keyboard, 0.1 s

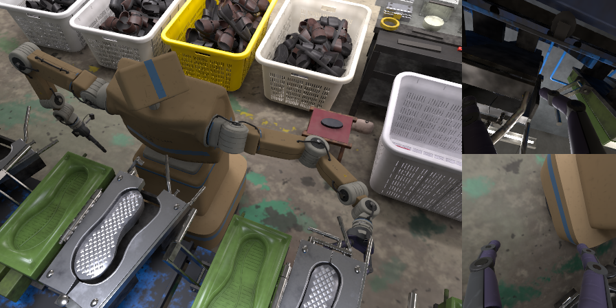R -645 1333 1067, 32 95 0, 70 -24 -67, 126, tips 0 -74 146, 0 74 147. L 338 961 320, -39 -18 -90, 82 37 -43, 96, tips 0 9 146, 0 -104 128. Camera 1694, 0 80 60, 100 0 0

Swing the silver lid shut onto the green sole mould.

L> a8 r3 s5 x1
